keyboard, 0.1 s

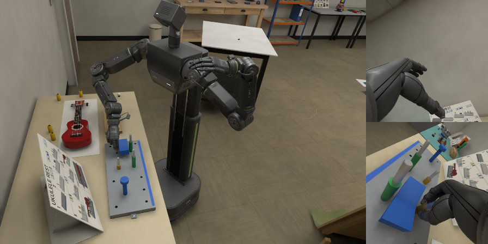R -274 949 1056, -1 100 1, 15 1 -99, 12, tips 13 26 104, 20 50 105, 6 51 105, -9 35 47, -18 35 43. L 92 412 916, -85 53 3, 49 75 46, 81, tips 13 10 103, 18 -89 104, 3 -90 105, -11 -90 102, -24 -88 86. Base. Camera 1844, 5 58 81, 100 -9 0

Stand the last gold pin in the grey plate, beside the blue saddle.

R> f2 x12
